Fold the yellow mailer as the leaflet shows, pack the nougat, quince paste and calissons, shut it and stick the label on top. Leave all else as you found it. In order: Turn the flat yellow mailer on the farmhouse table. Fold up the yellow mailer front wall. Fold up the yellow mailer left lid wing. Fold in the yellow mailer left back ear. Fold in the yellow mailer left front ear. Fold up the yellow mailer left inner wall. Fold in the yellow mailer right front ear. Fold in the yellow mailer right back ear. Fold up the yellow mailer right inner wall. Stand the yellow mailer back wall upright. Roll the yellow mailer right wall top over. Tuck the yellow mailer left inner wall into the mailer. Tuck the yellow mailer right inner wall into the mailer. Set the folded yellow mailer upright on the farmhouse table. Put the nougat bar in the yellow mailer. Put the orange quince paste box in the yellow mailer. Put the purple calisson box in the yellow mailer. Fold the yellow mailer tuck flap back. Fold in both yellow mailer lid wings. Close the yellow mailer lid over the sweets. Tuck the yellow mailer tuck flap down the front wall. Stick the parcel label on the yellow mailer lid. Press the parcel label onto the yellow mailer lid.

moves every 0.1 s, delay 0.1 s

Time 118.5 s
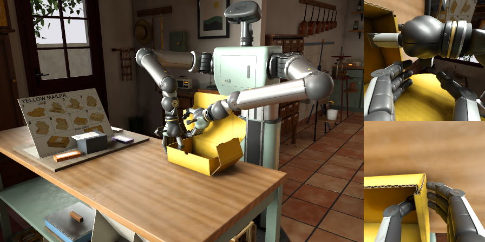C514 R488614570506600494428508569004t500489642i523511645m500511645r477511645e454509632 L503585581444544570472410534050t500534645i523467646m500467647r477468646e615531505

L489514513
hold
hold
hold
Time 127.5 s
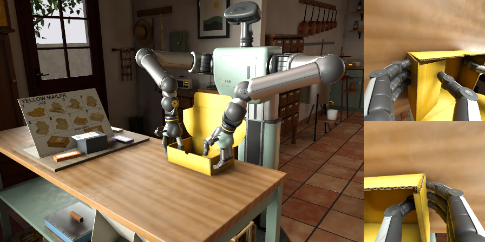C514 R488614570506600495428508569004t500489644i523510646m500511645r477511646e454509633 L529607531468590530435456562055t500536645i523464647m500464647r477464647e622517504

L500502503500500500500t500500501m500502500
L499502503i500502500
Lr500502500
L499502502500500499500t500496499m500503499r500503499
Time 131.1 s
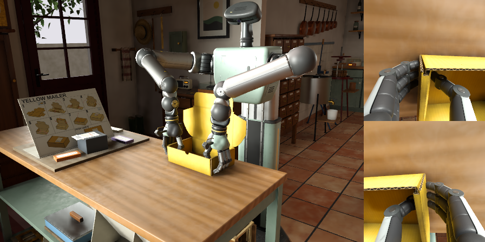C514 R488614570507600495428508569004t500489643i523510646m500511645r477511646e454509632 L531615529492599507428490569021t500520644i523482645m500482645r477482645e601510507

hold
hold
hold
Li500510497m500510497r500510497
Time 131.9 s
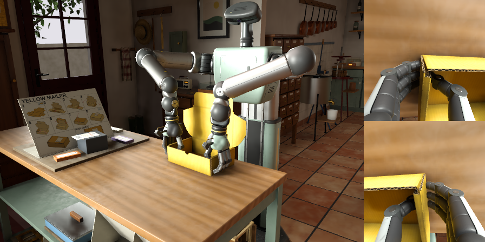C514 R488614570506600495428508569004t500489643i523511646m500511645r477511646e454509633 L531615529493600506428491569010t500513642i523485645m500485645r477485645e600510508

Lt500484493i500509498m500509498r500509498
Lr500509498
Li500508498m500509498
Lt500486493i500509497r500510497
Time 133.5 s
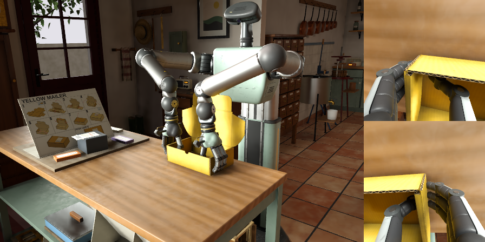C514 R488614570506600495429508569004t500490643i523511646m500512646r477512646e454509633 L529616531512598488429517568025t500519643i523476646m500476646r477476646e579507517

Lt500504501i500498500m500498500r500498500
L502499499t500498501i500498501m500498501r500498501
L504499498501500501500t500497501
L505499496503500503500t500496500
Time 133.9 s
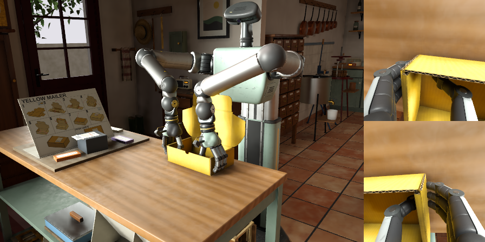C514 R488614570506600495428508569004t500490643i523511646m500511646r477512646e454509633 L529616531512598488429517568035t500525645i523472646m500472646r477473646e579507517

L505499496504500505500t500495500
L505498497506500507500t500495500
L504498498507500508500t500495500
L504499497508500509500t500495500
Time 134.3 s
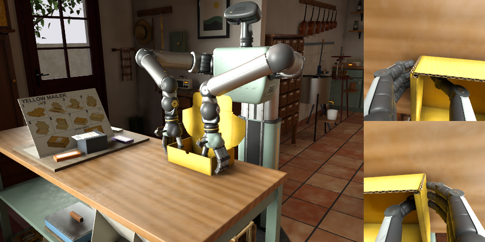C514 R488614570506600495428508569004t500490643i523511646m500511646r477512646e454509633 L530615530506600494428508569031t500520645i523471647m500471647r477471647e587507512

L505499496510500511500t500495500
L505498497510500511500t500495500
L504498498508500509500t500495500
L502499499504500505500t500495500
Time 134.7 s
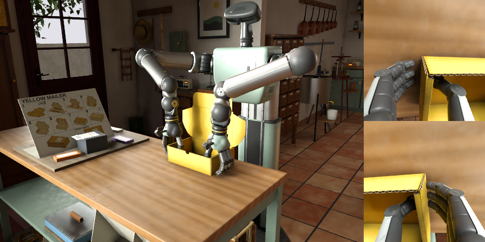C514 R488614570506600495428508569004t500490643i523511646m500511646r477512646e454509633 L532615528491599508428488569026t500514645i523471647m500471647r477471647e603510507

L500500500500500501500t500499500i500501500m500501500r500501500e498498501
L500500502497500497500t500492496i500506499m500506499r500506499
L499500502495500494500t500484491i500510497m500510497r500511497
L500501502496500495500t500478487i500513496m500513496r500513496
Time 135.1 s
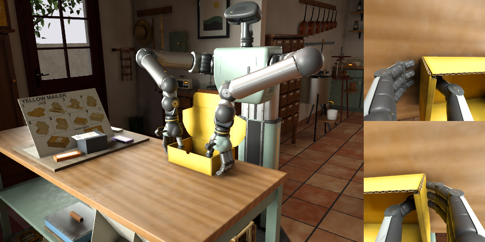C514 R488614570506600495428508569004t500489643i523511645m500511646r477512646e454509632 L532615528489599510429485569022t500512645i523472647m500472647r477473647e605510506

L501500501498500497500t500481489m500509497
Ri500490496r500490496 Lt500483491i500507498m500507498r500507498
Lm500506499r500506499
hold
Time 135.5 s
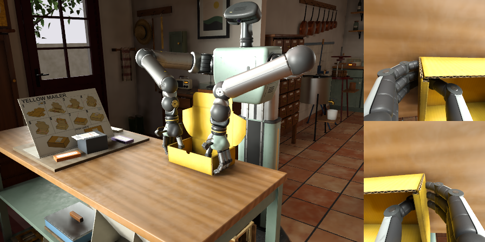C514 R488614569507600494428509569004t500489643i523510645m500510646r477511646e454509632 L531616529493600506428491569005t500504641i523481644m500481644r477482644e600509508

R501499501 Li500507499m500506499r500506499
Lt500483491m500507498r500507498
L502499499
Li500508498m500508498r500508498
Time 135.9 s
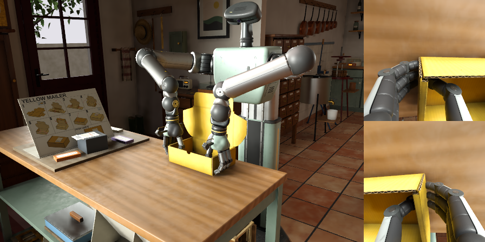C514 R489614569507600494428509569004t500489643i523510645m500510646r477511646e454509632 L532616529494600506428491569005t500504642i523481645m500481645r477482645e600509508

R501499501
hold
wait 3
R501499501
hold
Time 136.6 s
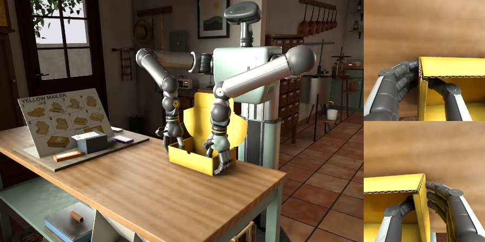C514 R489614569507600495428509569004t500489643i523510645m500510646r477511646e454509632 L532616528494600506428491569005t500504642i523481645m500481645r477482645e600509508

Lt500483490i500509497m500509497r500509497
hold
Rt500513494i500494498m500494498r500494498
Rt500502499i500499500m500499500r500499500
Rt500499500i500501500m500501500r500501500
hold
Rt500500499i500501500m500501500r500501500
Ri500501500m500501500r500501500
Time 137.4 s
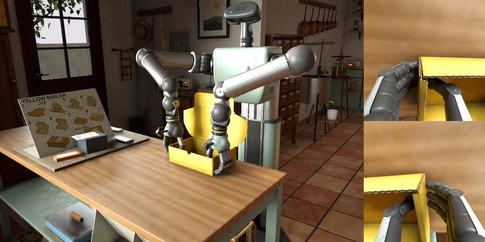C514 R489614569507600495428508569007t500486644i523511646m500511646r477512646e454509632 L532616528494600506428491569005t500503642i523481645m500481645r477482645e600509508

Rt500497500i500504500m500504500r500504500
Rt500491500i500509500m500509500r500508500
Rt500485500i500512500m500512500r500512500
Rt500483501i500514501m500514501r500513501
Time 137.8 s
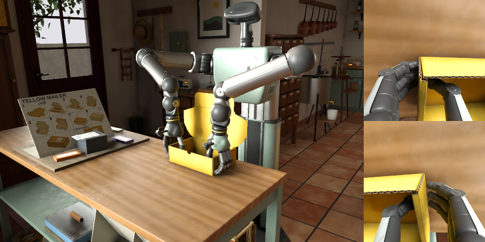C514 R489614569507600494428509569014t500483644i523515646m500515646r477515646e454509632 L532616528494600506428491569005t500503642i523481645m500481645r477482645e600509508

Rt500486501i500514501m500513501r500513501
Rm500510500r500510500
Ri500506500m500506500
Ri500503500
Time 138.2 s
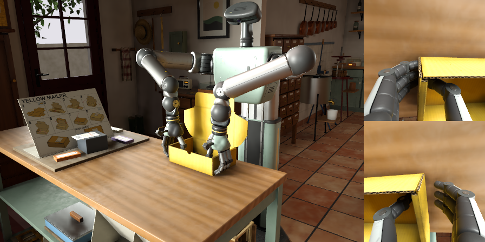C514 R489614569507600494428509569044t500468645i523530647m500530647r477530647e454509632 L532616528494600506428491569005t500503642i523481645m500481645r477482645e600509508

hold
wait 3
R499498501
R497493503
R497485504
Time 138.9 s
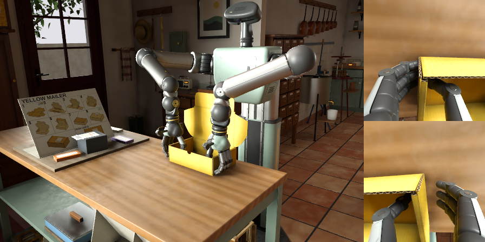C514 R489613569507600495428509569049t500466645i523533647m500532647r477533646e454509632 L532616528494600506428491569005t500503642i523481645m500481645r477482645e600509508

R499474502
R502465500498500499500
R508458498495499495500
R516459496492498489500
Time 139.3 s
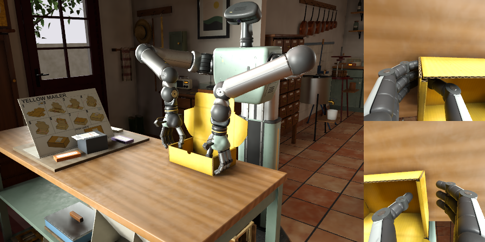C514 R489601569508599492428511569049t500466645i523533647m500532647r477533646e453504636 L532616528494600506428491569005t500503642i523481645m500481645r477482645e600509508

R524470493487498482500
R529478491483498478500
R531481490481497476500e487524539
R533480489480497475500
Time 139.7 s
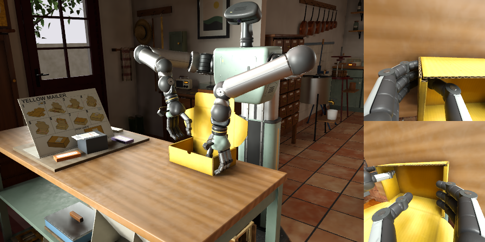C514 R500588565534590472433544560049t500466645i523533647m500533647r477533646e449505651 L532616528494600506428491569005t500503642i523481645m500481645r477482645e600509508

R534481489480497476500
R534482488481497477500
R535485486483498478500
R538492484485498481500
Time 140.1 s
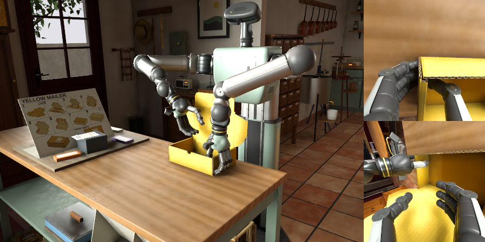C514 R515579559562562451452578539049t500466645i523533647m500533647r477533646e445517664 L532615528494600506428491569005t500503642i523481645m500481645r477482645e600509508

R544502479489499487500
R549511475494500493500e507524460
R552516472498500497500e511519450
R547520474e514519452
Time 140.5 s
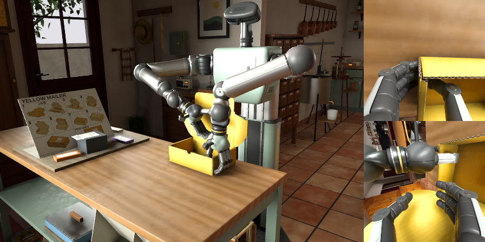C514 R534581548571544446465590527049t500466645i523533647m500533647r477533646e446529656 L532616528494600506428492569005t500503642i523481645m500481645r477482645e600509508

R534522480e514519463
R520519488e511515476
R510510496
R503502500
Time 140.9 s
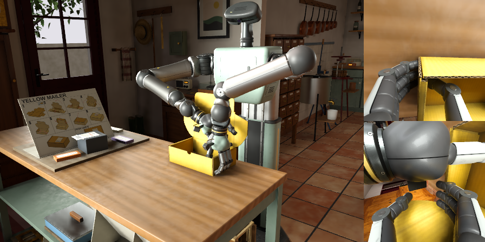C514 R546589540571544446465590527049t500466645i523533647m500533647r477533646e451536640 L532616528494600506428491569005t500503642i523481645m500481645r477482645e600509508

hold
hold
hold
R504504501
R507509502500499500500
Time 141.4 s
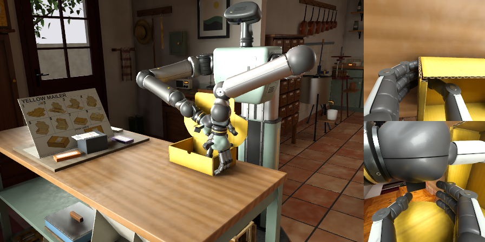C514 R546589540571544445465590527049t500466645i523533647m500533647r477533646e452537639 L532616528494600506428491569005t500503642i523481645m500481645r477482645e600509508

R505509503
R501508503
R500508503m500502500
R500509503i500506501m500504501
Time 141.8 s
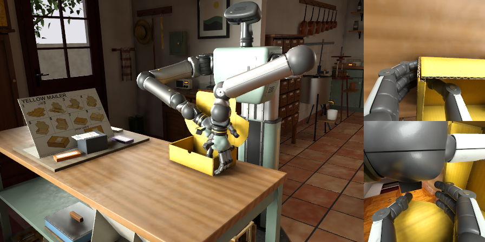C514 R548592540572544446465590526046t500466645i523528646m500529646r477531646e452539638 L532616528494600506428491569004t500503642i523481645m500481645r477481645e600509508

Ri500508501m500506501r500504501
Ri500510501m500508501r500506501 Lt500484491r500510496
Ri500512502m500510502r500508502
Ri500514502m500511502r500509502
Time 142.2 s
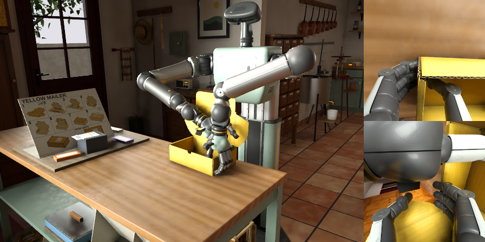C514 R547592540572544446465590526043t500466645i523526645m500527646r477528646e452539639 L532616528494600506428491569004t500503642i523481645m500481645r477481645e600509508

Ri500515502m500512502r500510502 Lt500486492i500508498m500508498r500509497
R501509502i500516502m500513501 Lt500489495i500506499m500506499r500507498
R501512503i500516502m500513501r500510501 Lt500492496i500504499m500505499r500506498
Ri500517501m500514501r500511501 Lt500494497i500504499m500504499r500505499
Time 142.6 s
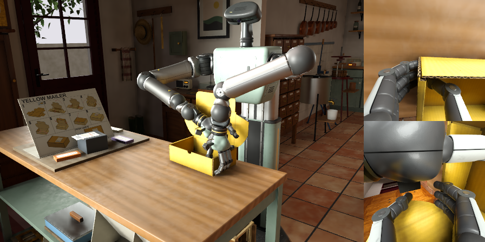C514 R547592540572544446465590526045t500466645i523527646m500528646r477529646e452539638 L532616528494600506428491569005t500503642i523481645m500481646r477481645e600509508

Ri500518501m500515501r500512501 Lt500495498i500503499m500503499r500504499
Ri500520501m500516501r500513501 Lt500495498i500502499r500503499
Ri500520501m500517501 Lt500496498i500502500m500502499
Ri500521501m500517501r500513501 Lt500495498m500503499
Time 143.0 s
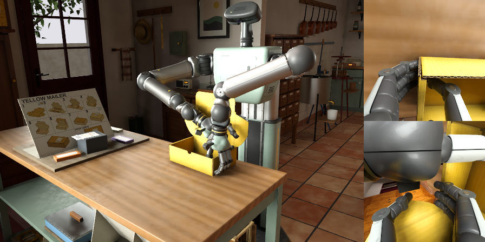C514 R547592541572544446465590525046t500466645i523528646m500529646r477530646e452539639 L532616528494600506428491569006t500504643i523480646m500481646r477481646e600509507

R501512502i500521501m500517501r500513501
Ri500521501m500517501r500513501
Ri500522501m500518501r500514501
hold
Ri500523501m500518501
Rm500518501
Ri500523501m500519501r500514502
Ri500523501 Lm500503500
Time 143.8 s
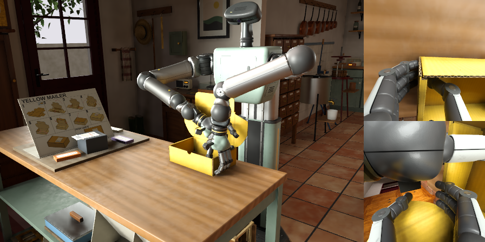C514 R547592540572544445464590525048t500466645i523531646m500532646r477533646e452539639 L532616528494600506428491569007t500504644i523480646m500480646r477481646e600509508

Ri500524501 L501498499
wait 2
R489496507 Lt500492497i500504499m500504499r500504499
R477479512m500518500 Lt500486492i500508497m500508497r500508497
R465469516i500517499m500507500r500501500 Lt500480487i500511496m500511496r500511496
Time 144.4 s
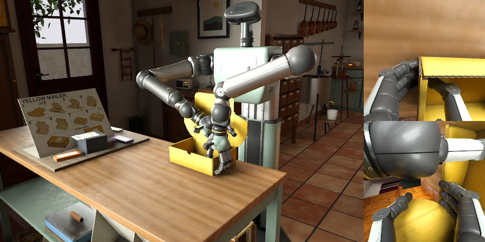C514 R544589542571545446464589527061t500466645i523545648m500544648r477542648e451537640 L532616528494600506428491569006t500504644i523480646m500481646r477481646e600509508

R456468520500501500500i500490499m500490500r500491499 Lr500512496
R453471520504502503500i500482499m500485499r500489498e489470536 Lt500480488m500511496
R454473518510504507500i500482499m500487499r500492499e493463527 L500500501
R456476514515506512500i500489499e497459516 L497500495
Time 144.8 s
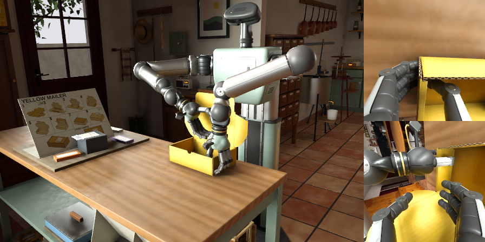C514 R525577551569549446463587532054t500466645i523541647m500538647r477536647e446527657 L532615528494600506428491569004t500503643i523481645m500481646r477481645e600509507

R456477512519508516500i500495500m500497500e502455503 L493500490500499501500
R457480511521509517500e506455493 L491500487
R456477510521510518500 L488498484500499500500
R456477511522510518500 L489499485500499500500
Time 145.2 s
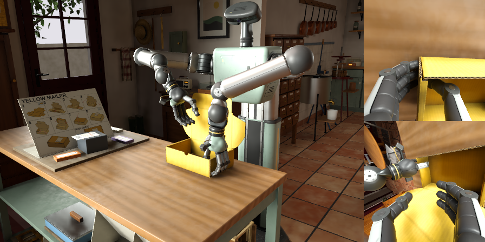C514 R505568557549576457452565559050t500466645i523533647m500533646r477533647e447508661 L528615523493600506428491568004t500503643i523481645m500481646r477481645e598509508

R460479510521509517500 L491500488500499501500
R475486506513506511500 L495499493500499501500
R492494502
hold
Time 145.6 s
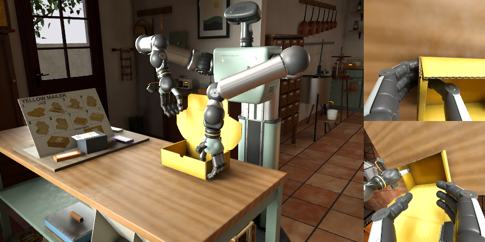C514 R491561561530591472451540577050t500466645i523533647m500533647r477533647e451493655 L524615519493600506427491567004t500503643i523481645m500481646r477482645e595509509

R500499501501500501500
hold
hold
hold
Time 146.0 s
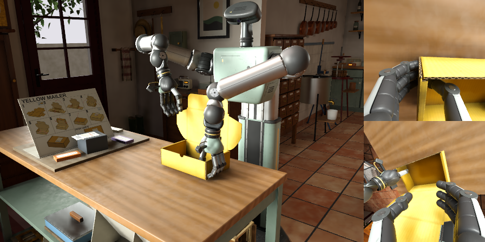C514 R491561561530592473450539578050t500466645i523533647m500533647r477533647e452492653 L524615519493600506427491567004t500503643i523481645m500481646r477482645e596509509

hold
L501500501
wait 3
R483491505509504507500 L501500501500500500500t500489495i500505499m500506499r500505499
R467484509516508513500e523463476 L501498501t500499500i500501500m500501500r500501500
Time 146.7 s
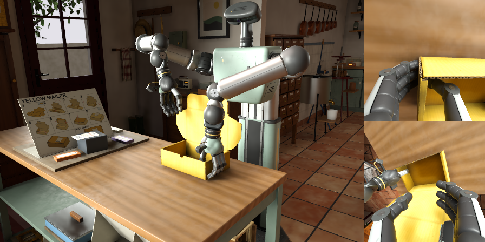C514 R491561561529592473450539578050t500466645i523533647m500533647r477533647e452492653 L524615519493600506427491567004t500503643i523481645m500481646r477482645e596510509

R477487506511506510500 L502492501t500501500i500499500m500499500r500499500
R492494503504502505500 L502484501
L501468501t500500499i500499500m500499500r500499500
L501453501t500500499i500499500m500499500r500499500
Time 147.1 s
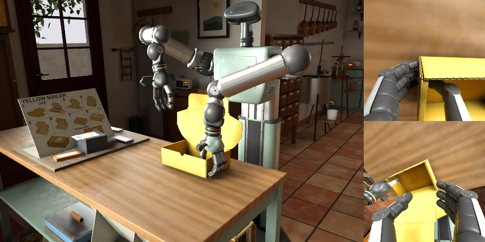C514 R482557563516598486453520586050t500466645i523533647m500533647r477533647e458482648 L525612519493600506427491567008t500506644i523480646m500480646r477480646e596508509

L504444500499499500500t500505499i500495500m500495500r500495500
L511441497498498501500t500515500i500491500m500491500r500490500
L529450491496494504500t500522500i500488501m500488501r500485501e540474501
L547461484493490506500t500521501i500489501m500490501r500488501
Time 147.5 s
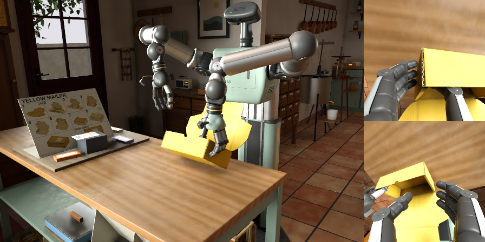C514 R481557564516598486453520586050t500466645i523533647m500533647r477533647e458481647 L526590518492600504426491566016t500510644i523476646m500476646r477476646e603496510

L555466480491488507500t500515500i500493500m500494500r500494500
L555468479490488508500t500508501i500498500m500498500r500499500e568489510
L554468479490488508500t500503501i500501500m500501500r500502500e568492516
L553468481490488507500t500500501i500502500m500502500r500503500e565502518
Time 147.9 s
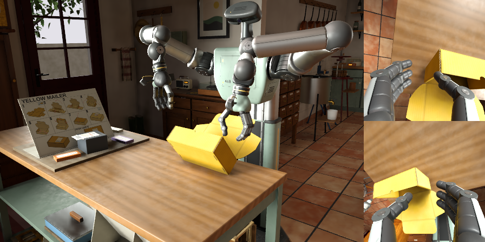C514 R482557564516598486453520586050t500466645i523533647m500533647r477533647e458481647 L548574509481598489417490554045t500530644i523466646m500467647r477465646e633489511

L554467481490487507500t500499500i500503500m500503500r500503500e562507522
L550469482491488506500i500503500m500503500r500503500e554513521
L531481489495493504500i500503500m500503500r500503500e531512513
L510494497i500503500m500503500r500503500e507504503
